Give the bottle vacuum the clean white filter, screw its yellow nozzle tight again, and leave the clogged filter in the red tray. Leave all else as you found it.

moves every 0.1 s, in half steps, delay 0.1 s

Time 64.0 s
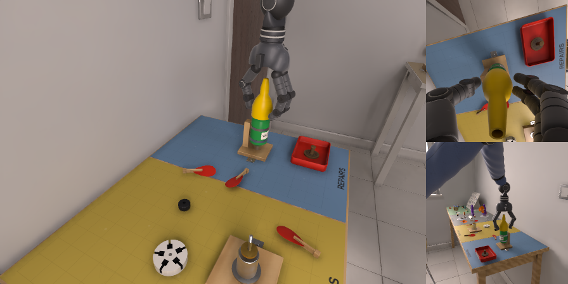C533 R537567408500600500578500438066t500455676i515544678m485543678e631447455

R499496496500400500500
R501496496500400500500e503484490
R501498496502402500500
R501496496502400500500e500484488
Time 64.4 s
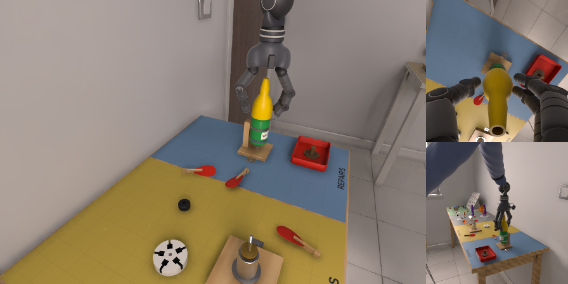C533 R536567407500600500600500506066t500455676i515544678m485543678e631443452

R501496496500400500500
R501496496500400500500e504484487
R501498496500400500500
R503496496502400500500
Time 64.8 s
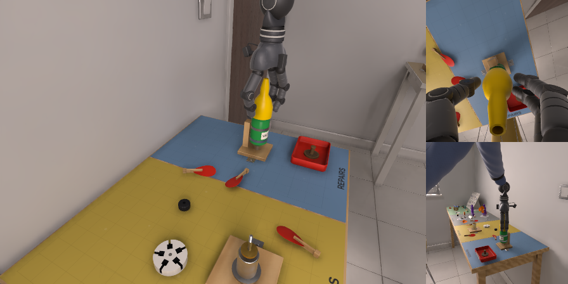C533 R536567407500600500571500571066t500455676i515544678m485543678e631439449

R501496496502410500500
R502498498500430500500e498522518
R502498498500456500500t500505500i500495500m500495500e498538533
R502498500500480500500
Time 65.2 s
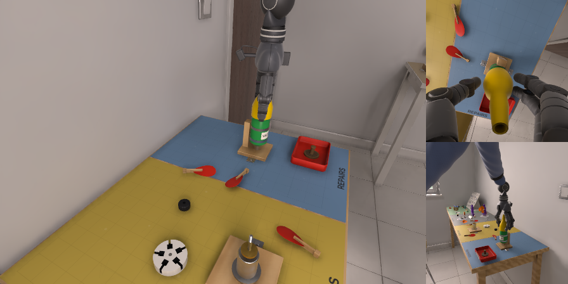C533 R537566406500600500514500599066t500455676i515544678m485543678e631438448

hold
Rt500504500i500495500m500496500
Rt500504500m500496500
R502498498500500500500t500504500i500496500m500500501
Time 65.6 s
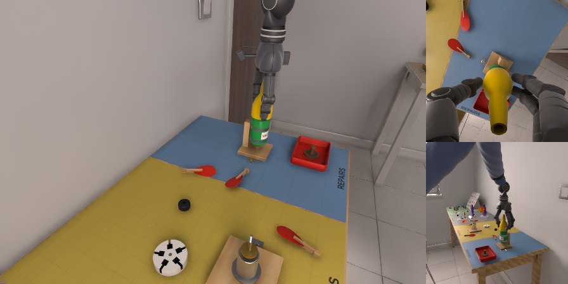C533 R537566407500600500505500600056t500460676i515539678m485538678e631441450

Ri500498500m500498500
Rt500514497i500490498m500489498
Rt500524493i500482496m500481495
Rt500528491i500478494m500478494
R502498498500512500500t500529490i500477494m500477494e496524519
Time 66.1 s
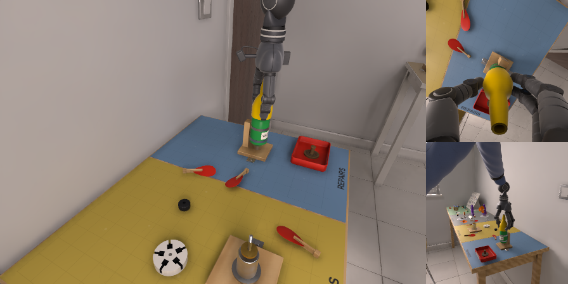C533 R537566407500600500505500600051t500463676i515537678m485536678e631441450

R500498498500538500500e494546533
R500498498500564500500t500528491
R500498498500584500500
R500498498500596500500
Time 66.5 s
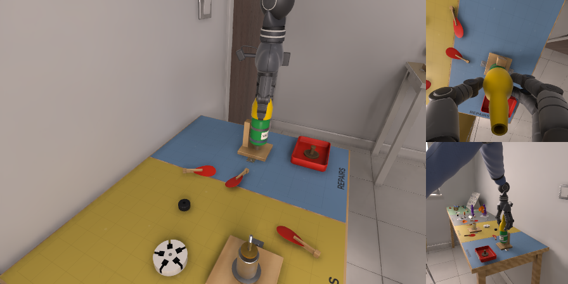C533 R537567407500600500530500595050t500464676i515536678m485536678e631447454

R500498498500600500500e498520514
R500498498500600500500
R500498498500598502500e500516512
R500498500500594502500e503508508
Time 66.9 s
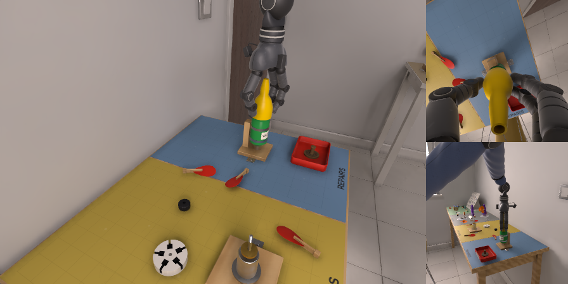C533 R536567407500600500585500553050t500464676i515536678m485536678e630451457

R500498500498594500500e502502502
R500498500498596500500
R502498500500598502500e502516512
R502498500500600502500
